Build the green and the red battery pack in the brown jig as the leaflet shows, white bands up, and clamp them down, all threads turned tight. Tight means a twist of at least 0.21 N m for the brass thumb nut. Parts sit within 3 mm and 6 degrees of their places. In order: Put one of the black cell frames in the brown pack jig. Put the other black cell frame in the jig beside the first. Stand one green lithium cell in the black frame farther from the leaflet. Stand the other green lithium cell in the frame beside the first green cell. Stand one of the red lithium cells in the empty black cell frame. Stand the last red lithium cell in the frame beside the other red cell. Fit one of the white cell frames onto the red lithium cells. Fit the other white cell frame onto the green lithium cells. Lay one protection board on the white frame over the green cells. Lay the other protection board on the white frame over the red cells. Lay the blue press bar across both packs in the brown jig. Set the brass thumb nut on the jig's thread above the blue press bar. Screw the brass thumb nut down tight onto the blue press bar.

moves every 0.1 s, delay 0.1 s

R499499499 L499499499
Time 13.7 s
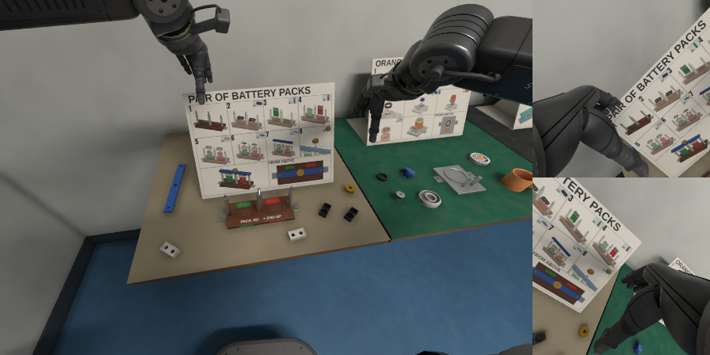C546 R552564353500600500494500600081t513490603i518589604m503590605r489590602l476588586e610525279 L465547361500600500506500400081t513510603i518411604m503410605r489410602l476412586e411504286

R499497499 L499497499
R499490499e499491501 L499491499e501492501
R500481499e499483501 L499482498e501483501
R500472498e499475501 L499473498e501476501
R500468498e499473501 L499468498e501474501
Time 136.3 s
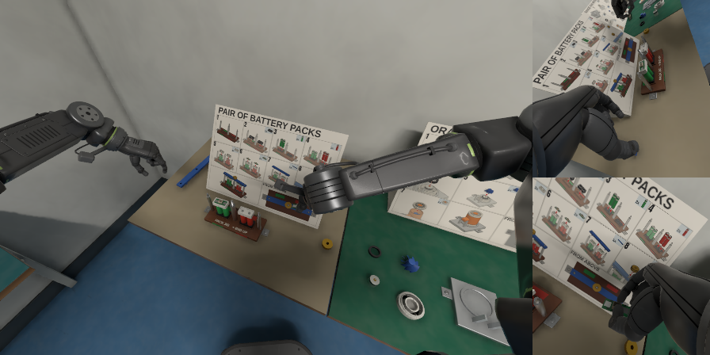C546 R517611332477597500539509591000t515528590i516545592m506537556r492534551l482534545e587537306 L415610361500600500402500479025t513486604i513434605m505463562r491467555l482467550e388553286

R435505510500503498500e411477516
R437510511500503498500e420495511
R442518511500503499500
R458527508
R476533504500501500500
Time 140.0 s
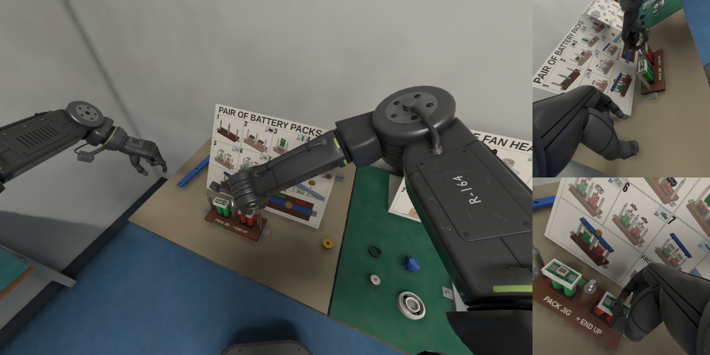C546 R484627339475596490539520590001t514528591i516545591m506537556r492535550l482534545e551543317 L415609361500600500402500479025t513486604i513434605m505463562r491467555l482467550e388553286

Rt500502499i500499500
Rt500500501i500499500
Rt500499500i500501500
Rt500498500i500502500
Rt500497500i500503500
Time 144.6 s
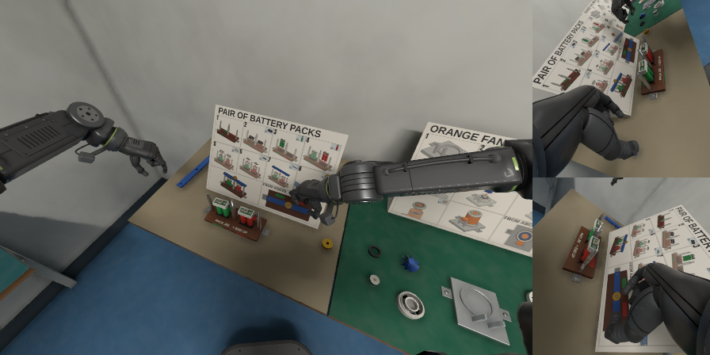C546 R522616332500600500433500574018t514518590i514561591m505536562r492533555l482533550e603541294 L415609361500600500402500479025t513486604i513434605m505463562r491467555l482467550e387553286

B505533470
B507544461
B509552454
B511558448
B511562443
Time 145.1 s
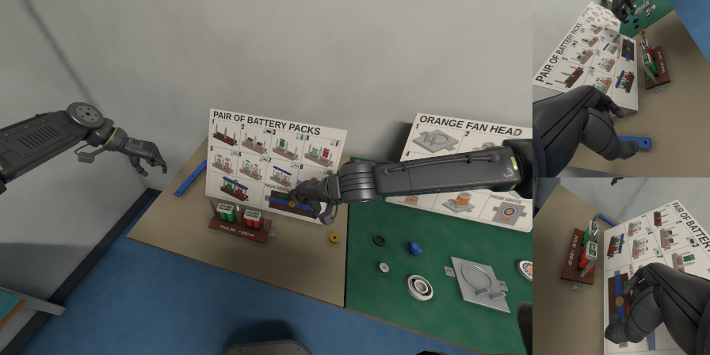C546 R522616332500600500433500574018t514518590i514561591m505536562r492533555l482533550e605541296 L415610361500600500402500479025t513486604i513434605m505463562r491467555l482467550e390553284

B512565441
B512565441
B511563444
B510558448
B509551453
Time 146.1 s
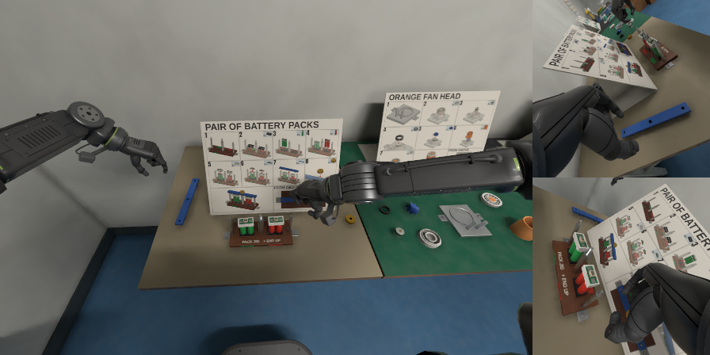C546 R523616332500600500433500574018t514518590i514561591m505536562r492533555l482533550e606541293 L416610361500600500402500479025t513486604i513434605m505463562r491467555l482467550e389553286

R502500499
hold
hold
hold
Lt500501500i500499500
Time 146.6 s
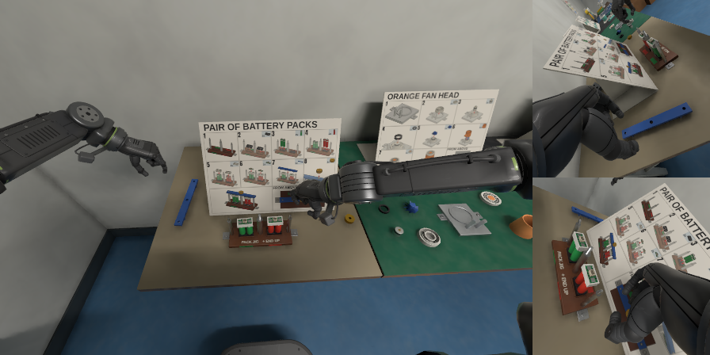C546 R522616332500600500433500574018t514518590i514561591m505536562r492533555l482533550e604541294 L415610361500600500402500479025t513486604i513434605m505463562r491467555l482467550e388553286

Lt500505501i501494501m499500507
Lt500513501i503486501m499494523
Lt500519500i505482500m499472538
Lt500518498i505486499m501452533
Li503491498m501456518
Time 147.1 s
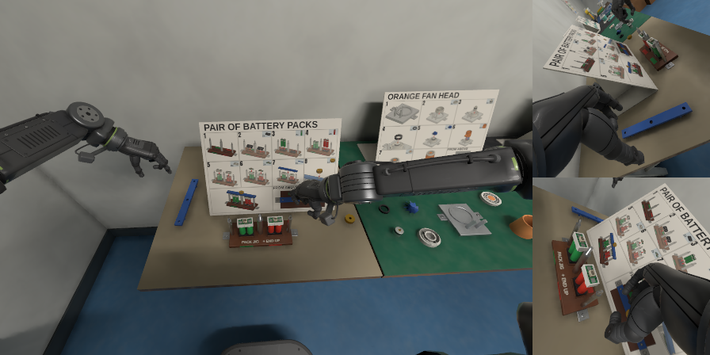C546 R522616332500600500433500574018t514518590i514561591m505536562r492533555l482533550e604541294 L415610361500600500402500479058t513503605i517417606m505448596r491467555l482467550e388553286

Li502496498m501473503
hold
Lt500501500
Ri500500501 Li501497499
Rt500497504i500504506m500500505
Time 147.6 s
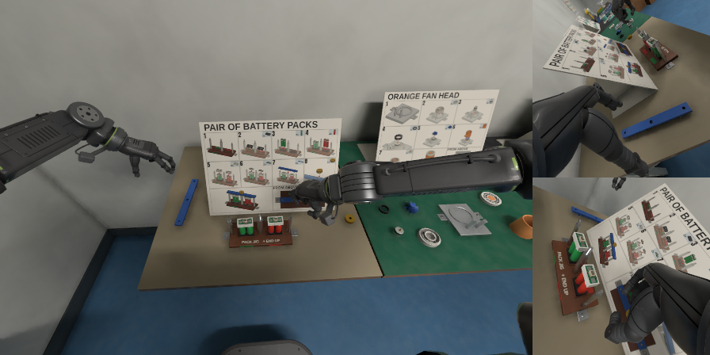C546 R522616332500600500433500574018t514518590i514561592m505536562r492533555l482533550e604541294 L415610361500600500402500479081t513511603i519414605m506411605r491467555l482467550e388553286

Rt500488511i501514512m499504521
Rt500478513i503523511m499530538
Rt500476508i504521506m501550535
Rt499484502i504509502m502547520
Ri503504499m500525503
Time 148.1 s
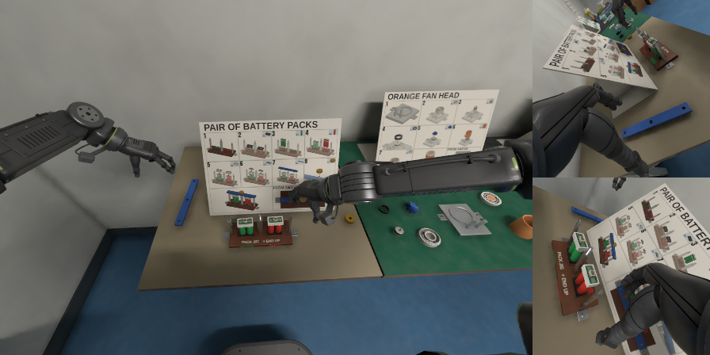C546 R522616332500600500433500574079t514492604i518588605m505580606r492533555l482533550e604541294 L415610361500600500402500479081t513510603i520412605m506411605r491467555l482467550e388553286

Rt499497499m500510499
hold
hold
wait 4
R502500499500499500500t500502501i500501500m500499500 L502501499i500501500m500501500
R512504502500495500500t500511501i500496500m500493500e509505492 L507510499500503500500t500494501i500506500m500507500
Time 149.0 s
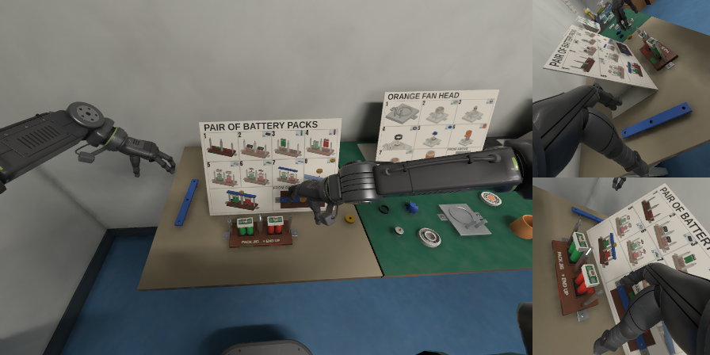C546 R522616332500600500433500574081t513490603i519586605m505589605r492533555l482533550e604541294 L415610361500600500402500479081t513510603i520413605m506411605r491467555l482467550e388553286

R524509505500490500500t500516501i500490500m500488500e516512484 L514521499500507500500t500489501i500511500m500512500
R538514508500484500500t500514500i501490499m500487500e522517476 L522533500500512500500t500488501i500510500m500513501
R546517511500480500500t500511500i501490499m500488500e523520473 L527540501500514500500t500488500i500511500m500512500
R550518512501479500500i500495500m500489500e520520474 L529545501501515501500t500488500i500512500m500512500
R551519513501478500500t500504500i500494500m500495500 L528546500501514501500t500492500i500506500m500504500
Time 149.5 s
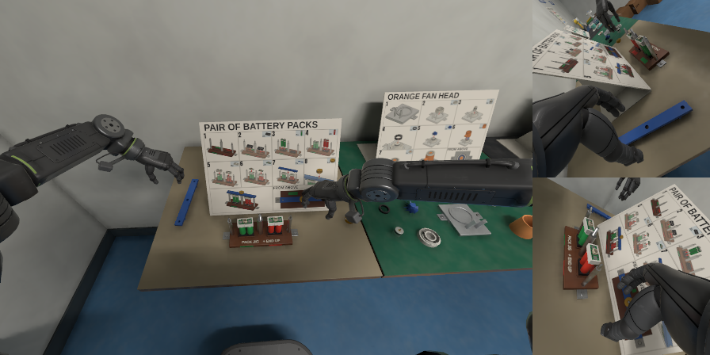C546 R537621335501600499418501557050t513509604i520572605m505571605r492533555l482533550e613548284 L423623362500600500400500495051t513493605i520430606m506430605r491467555l482467550e395560292

R551519512501478500500i500498500m500500501 L520542499501511500500t500494500m500503500
R551519512500477500500t500506500i500497500m500499500r500501499l500500499 L512535499500507500500t500499500i500502500m500502500
R550518512500477501500t500501500m500498500r500501500l501500500 L505523499i500501500m500501500
R547519511500478501500t500503500i500497500m500497499 Lt500495500i500504500m500503500
R537523509501482501500t500498500i500499500m500499500r500500501 Lt500498500i500502500
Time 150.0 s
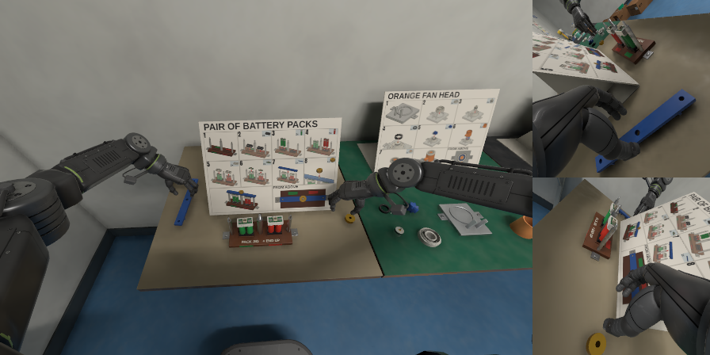C546 R559630341500600499404500528042t513513604i520568605m505568605r492534555l482533550e616554279 L429636362500600500400500505042t513488605i520434605m506433605r491467555l482467550e403568297

R525526505501488500500 Lt500497500
R513520502 Lt499500500
R505510500501497499500 Lt499500500
L500499498t500500499
Lt501500500
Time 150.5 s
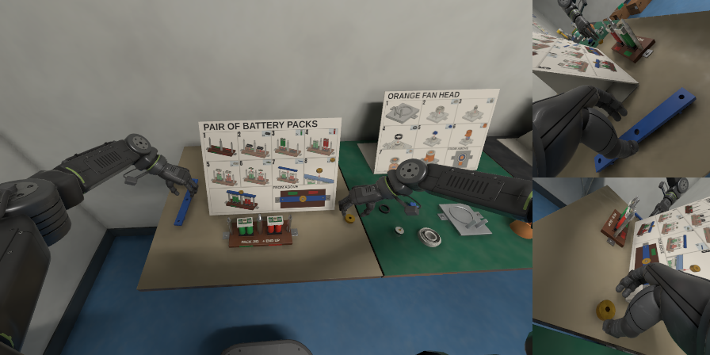C546 R566637342500600500402500517043t513512604i520567605m505568605r492534555l483533550e614558280 L429637362500600500400500505038t512486604i520435605m506435605r491467555l482467550e403568296

hold
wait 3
R499499500
hold
hold
hold
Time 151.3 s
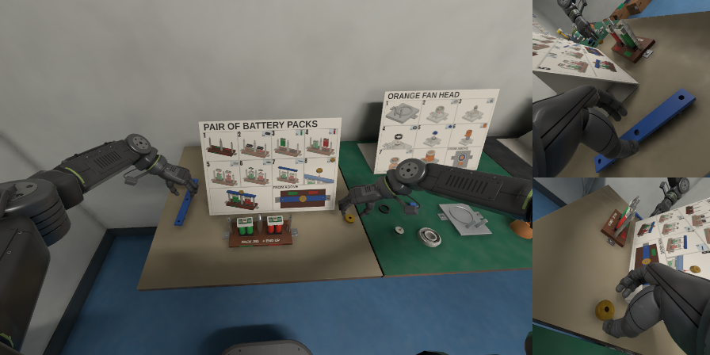C546 R565637343500600500401500517043t513512604i520567605m505568605r492534555l483533550e614558281 L429637362500600500400500505038t513486605i520435605m506435605r491467555l482467550e402568296

R499507498499500500500 L499507498
R499515498e494504508 L499515498
R499520499 L499520498
R500519499 L499519499
R499513499 L499513498
L500506498
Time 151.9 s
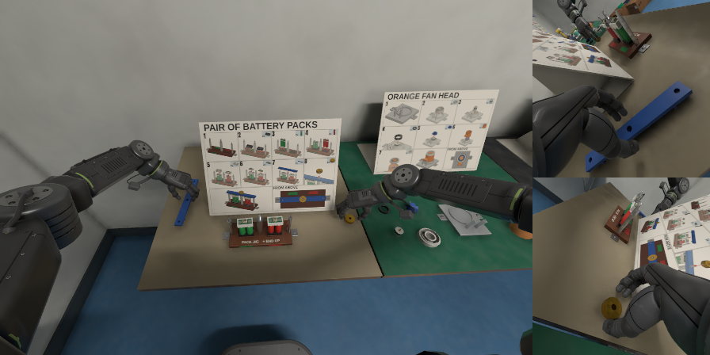C546 R565644342500600499401500517043t513512604i520567605m505568605r492534555l483533550e612561283 L429644362500600500400500505038t513486605i520435605m506435605r491467555l482467550e406573297

hold
Rt500503500i500497500m500497500 Lt500497500i500503500m500503500
Rt500508500i500492500m500492500 Lt500491500i500509500m500509500
R500500499t500512500i500488500m500488500 Lt500488500i500512500m500512500
Rt500506500i500494500m500494500 Lt500496499i500502499m500502499
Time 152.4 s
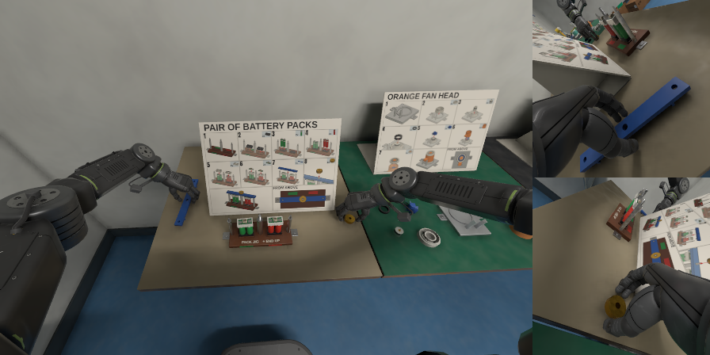C546 R565645343500600499401500517033t513516605i520562605m505562605r492534555l483533550e612562283 L429645362500600500400500505027t513481605i520441606m506441605r491467555l482467550e407573297

Rt500504499i500499500m500498499r500500499 Lt500493498i500503499m500503499r500499499l500500499
Rt500508498i499498499m500498498r500500498l500500498 Lt501488496i499505498m499504497r500500497l500500498
R499496498500501500500t501512497i499496499m500496498r500500497 L500496498m499506498l501500498
R497482496500503500500t501510498i499495499l500500498 L500483496500498500500t501489497i499507498r500500498l501500498
R495466493500505500500t501511497i499493498m500493498r500500498l501500498 L500469492500494500500r500500498l501500498e472478488
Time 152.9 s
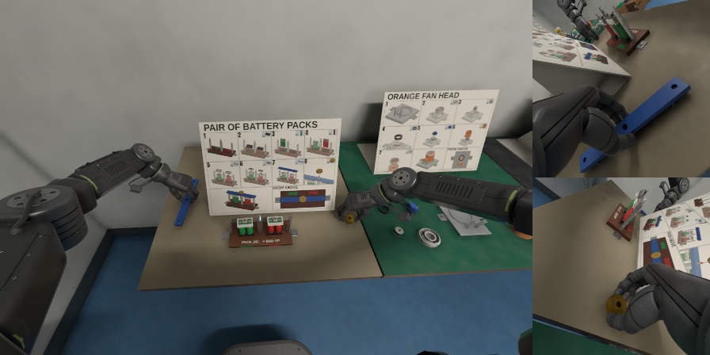C546 R565644342500600499402500518024t513522604i520558605m505559605r492534553l482533548e613561282 L429644362500600500400500505020t513476604i519444605m505444604r492467553l482467548e405572297

R488451484500511500500r500500498 L500461483500488500500r500500498l500500498e457470476
R482444475500517500500r500500498l500500498 L500461474500482499500r500500498l500500498e451468467
R477440470500521500500t501512497i500494499r500500498l500500498 L501463468500478499500
R475441469500522500500 L503465467500476499500r500500498l500499498
R477447472500520500500m499494499r500500498l500501498 L507468469500476499500
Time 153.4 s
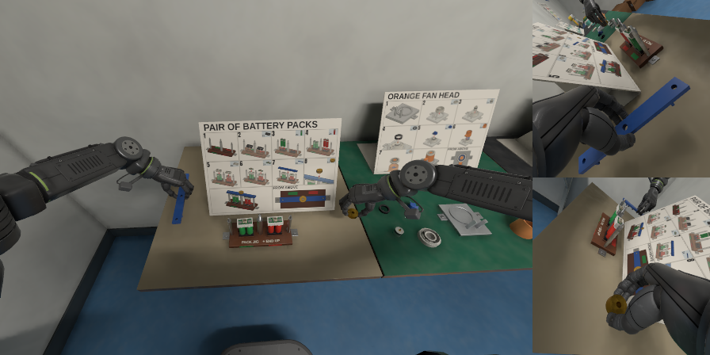C546 R559623335501600500407501538024t513521604i520557605m506558604r492534550l483533545e621552269 L429629354499600500401499484020t513476604i519444605m505444604r492467550l482467545e386559283

R481456477500517501500 L512472472500476499500
R488472485500511501500 L518477476500476499500r500499499l500499499
R495486492499506501500m500494498r499501499l500501499 L524480479500476499500
L531484482500476499500
L536488485499476499500e501479501
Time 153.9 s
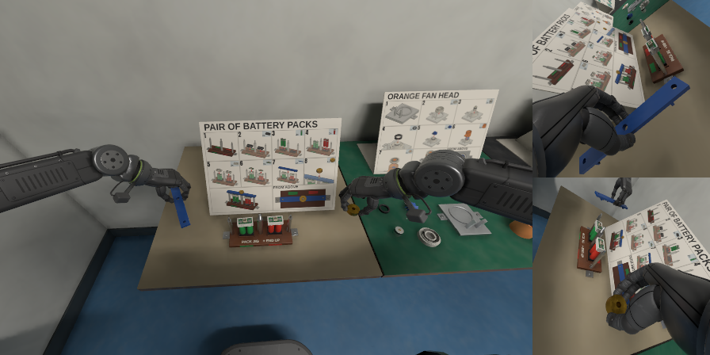C546 R553609328500600500416500554024t513521604i520557605m505558605r492534548l482534544e623550263 L434619344499600501412499453020t513476604i519444605m505444604r492466548l482466544e378552274

L541491487499477499500t500489498r500499499l500499499
Rr500501499l500501499 L544493489499477499500
L546494489500476499500
L546495490500476499500
L545494491501475499500
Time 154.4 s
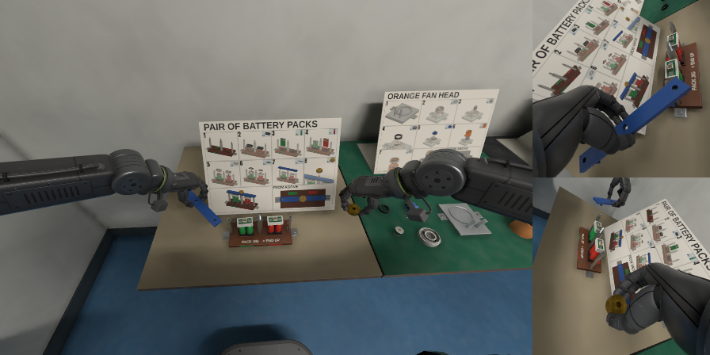C546 R553609327500600499416500555024t513521604i520557605m505558605r491535547l482535542e623550263 L453616338499600499436499424020t512476605i519444605m505444604r492465547l481465543e382545280

L545495491501475499500
L545494491501475499500
L546494491501476499500e538506537
L545494491501476499500e545504538
L546495490500476499500e551499538
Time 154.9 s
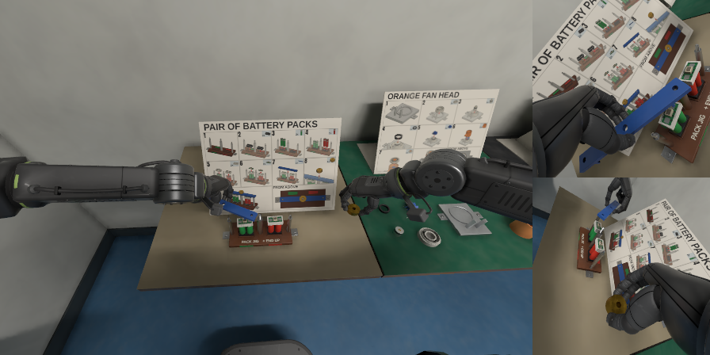C546 R553609327500600499416500555024t513521604i520557605m505558605r491535547l482535542e623550263 L472614335500600500467500406020t512476605i519444605m505444604r492465547l482465543e396548294

L545495490500476499500e558490536
Re499498502 L544497490500477500500e564482533
L536504492500481500500e561482526
L526512494500485500500e549489518
L514512496e531496510
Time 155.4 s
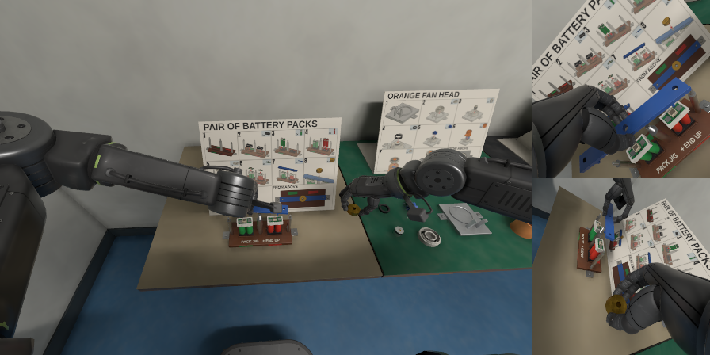C546 R553609327500600499416500555024t513521604i520557605m505558605r491535547l482535542e622550263 L489613331500600500497500400020t512476605i519444605m505444604r492465547l481465543e415544305

Re500502501 L505507497
hold
L499500498501500500500
hold
hold
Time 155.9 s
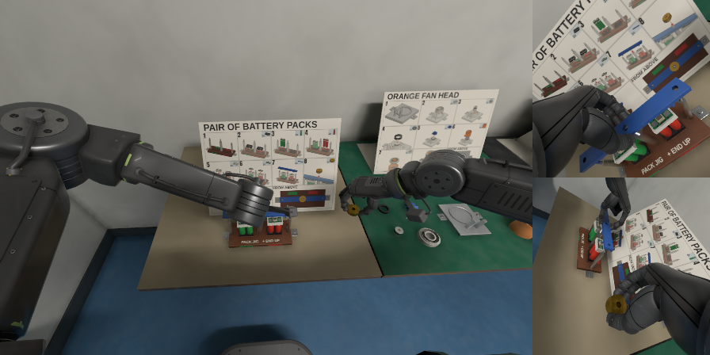C546 R553609327500600499416500555024t513521604i520557605m505558605r491535547l482535542e623550263 L493617331500600500504500400020t512476605i519444605m505444604r492465547l481465543e423544308

hold
L499500499
L498503499500499500500e505498501
L498505499e506497501
L499506499500499500500e506495501
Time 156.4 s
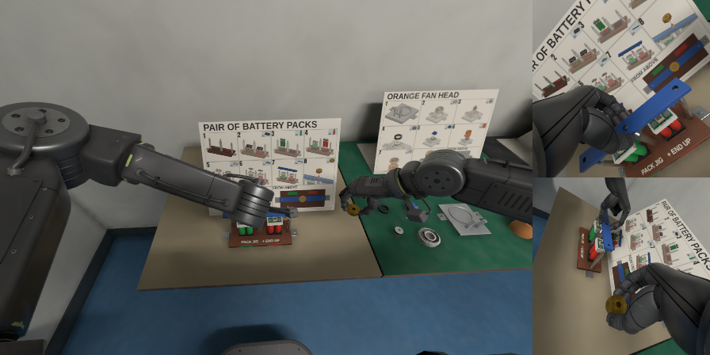C546 R553610327500600499416500555024t513521604i520557605m505558605r491535547l482535542e622550263 L493618331500600500505500400020t512476605i519444605m505444604r492465547l481465543e424543308

L499506499e508496501
L499505499t501488496r499499500e507494501
L499505499e507494501
L499506499e508495501
L499506499e508495501
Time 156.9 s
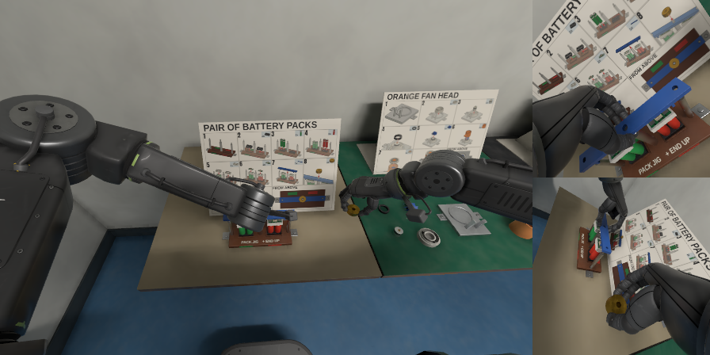C546 R553610327500600499416500555024t513521604i520557605m505558605r491535547l482535542e622550263 L493620331500600500505500400020t512476604i519444605m505444605r491464547l481465543e426541308

L499505499e507496501
L499506499
L499506499
L499506499
L499504499
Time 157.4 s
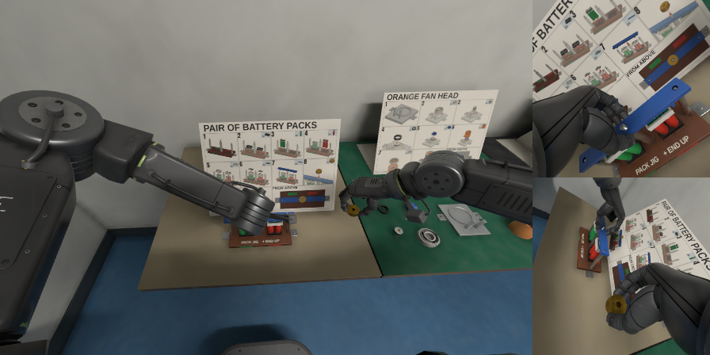C546 R553610327500600499416500555024t513521604i520557605m505558605r491535547l482535542e622550263 L492624331500600500505500400020t512476604i519444605m505444605r491464547l481465543e428541309

L499502499
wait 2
Lt501489497i499505499
Lt500495499i500503500m500502500
Lt500501500i501500500m500499500
Li500499500
Lt500501500i500498500m500498500
Lt500502500i499498500m500498500
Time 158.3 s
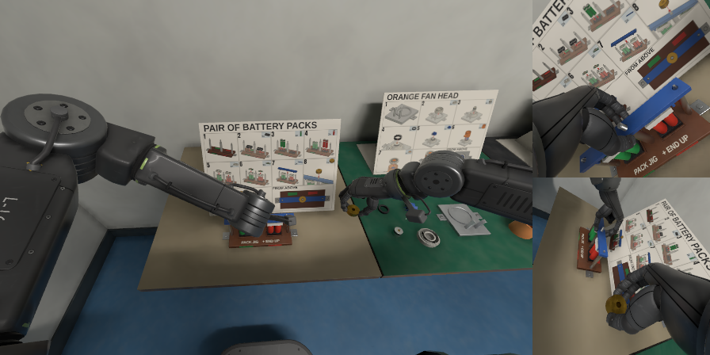C546 R553610327500600499416500555024t513521604i520557605m505558605r491535547l482535542e622550263 L492625331500600500505500400024t512479604i520442605m505442605r491464547l481465543e428542309

Lt500503500i500497500m500497500
Lt500503500
Lt500503500i500498500m500498500r500501503l500501501
Lt500503500l501502503
Lt500501500r501502504l500501504
R488500499500498500500 L497491498500501500500t500505500i500495500m500495500r500501504l500501503
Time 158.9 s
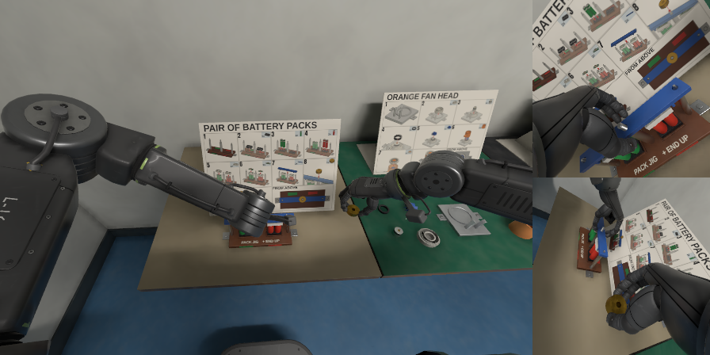C546 R553610327500600499416500555024t513521604i520557605m505558605r491535547l482535542e622550263 L492625331500600500505500400031t512483604i519439605m505439605r491465550l482466545e428542309

R472500500500495500500 L492478498500503500500r500501504l501502503
R454501501500491499500 L480473497500508500500r500500504l501501503
R440501502501489499500 L465479495500514500500r500500502l501500503e455477481
R432501502501487500500e467490558 L454487493500520500500r500500501l500500501e445481474
R429501502501487500500e461490559 L450491491500523500500l500500501e438488467
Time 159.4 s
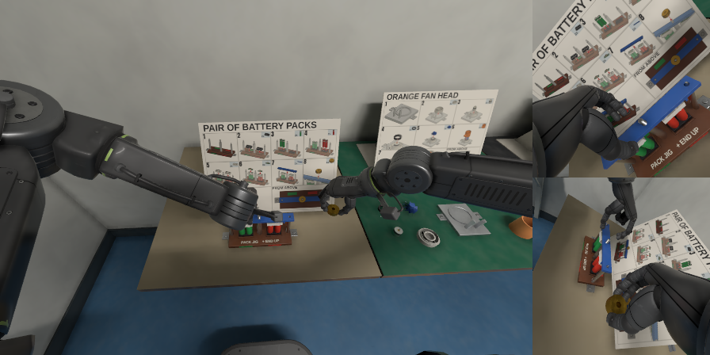C546 R535610329501600500410501544024t513521604i520557605m505558605r491535547l482535542e615547280 L483616330500600501491501400040t512487604i519434605m505434605r492466555l482467550e415534303

R429501502500487501500e455491557 L449492490499523500500e431499460
R430501502500487501500e450494554 L449492490499523500500e431510453
R430501501501487501500 L449493490499523500500e432515446
R430501501501486500500 L449493490500523500500e439516441
R439507501501488500500 L449493490500523500500e448515439
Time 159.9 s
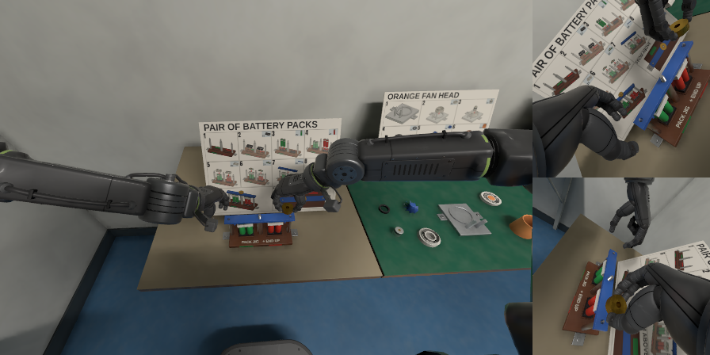C546 R505611330501600500403501526024t513521604i520557605m505558605r491535547l482535542e594543302 L462613326500600499458500409040t512487604i519434605m505434605r492466555l482467550e387537283

R453514501501491501500i498493499r500501500 L449493491500523500500e458513440
R472516500501495501500 L450493492500524500500e466515442
R487511500 L451493492500524501500e472517445
L455492492501522500500e481518454
L461493493500519500500e486517463
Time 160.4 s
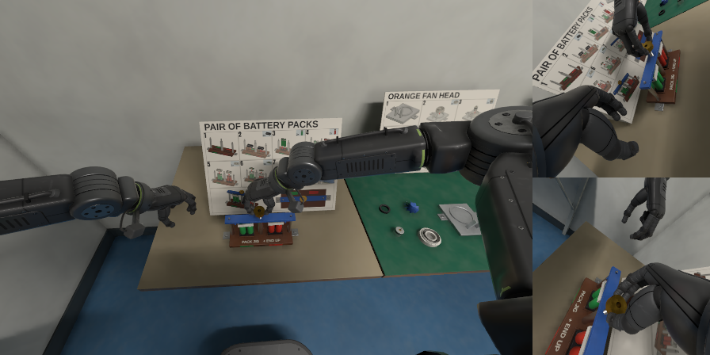C546 R493616331501600500402501517024t513521604i519557606m505558605r492536547l482535542e583546310 L443611323500600500432500427040t512487604i519434605m505434605r492466555l482467550e374542262

L472495494500513500500
L485498497500508501500
L495499498
hold
hold
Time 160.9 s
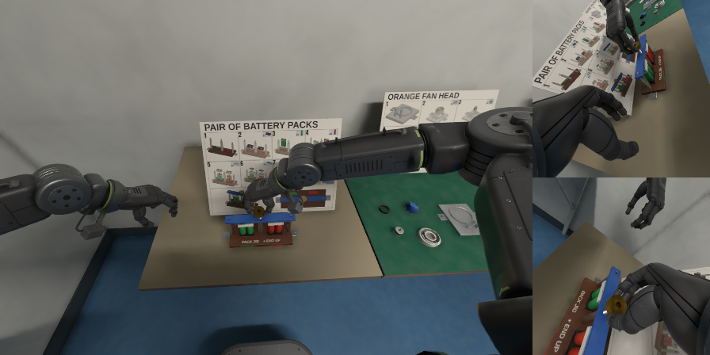C546 R493616331501600500402501518024t513521604i519557606m505558605r492536547l482535542e583546310 L433610321500600500422500438040t512487604i519434605m505434605r492466555l482467550e370547252

hold
L501499499
hold
R502499499t500511498i500493498 L502499500
hold
L502499499
hold
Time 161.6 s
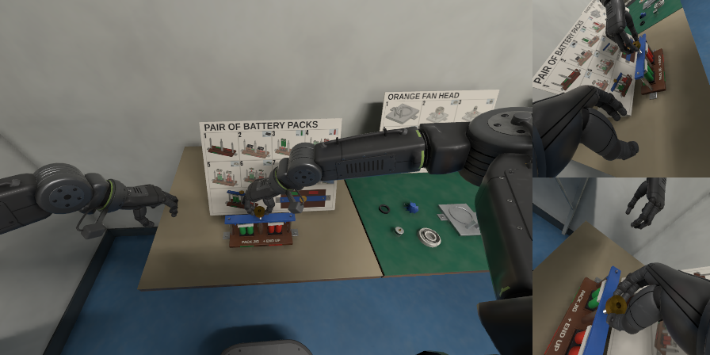C546 R493616331501600500402501518024t512521604i520556605m505557605r492536547l482535542e583546310 L433609322500600500422500438040t512487604i519434605m505434605r492466555l482467550e370547252

Rt502513497i499495498
hold
hold
R501500498
R501502498
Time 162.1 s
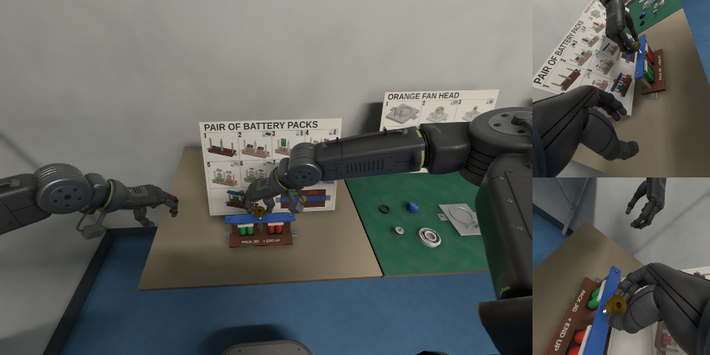C546 R493616331501600501402501518024t512521604i519557605m505557605r492536547l482535542e583546310 L433609322500600500422500438040t512487604i519434605m505434605r492466555l482467550e370547252

R501504498499500500500
R501506498
R501506498
R501506499
R501506499
